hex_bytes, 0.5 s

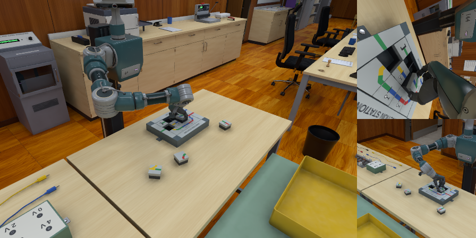R 38 603 1005, 44 83 36, -76 13 64, 26, tips 16 19 124, 15 75 125, 6 45 63, -10 43 56, -22 42 51. Base. Camera 1515, 2 53 85, 100 -4 0

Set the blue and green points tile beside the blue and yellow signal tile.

8547F98397146A08D7E217FE7F0801800800800800800800800800800800800800800800800
